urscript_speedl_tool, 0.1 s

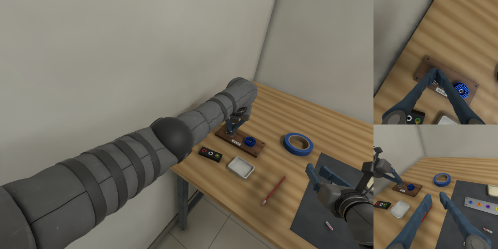R 395 497 333, 17 47 87, 98 1 -19, 22. L 206 588 617, 11 94 34, 95 1 -32, 0. Camera 639, 1 68 73, 100 -1 0

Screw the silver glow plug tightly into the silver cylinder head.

speedl(in_tool([0.000, 0.000, 0.000, 0.00, 0.00, 0.00]), a=5) # right
rq_move(210) # right
speedl(in_tool([0.002, 0.008, -0.001, -0.69, 0.16, 1.72]), a=5) # left
rq_move(255) # left
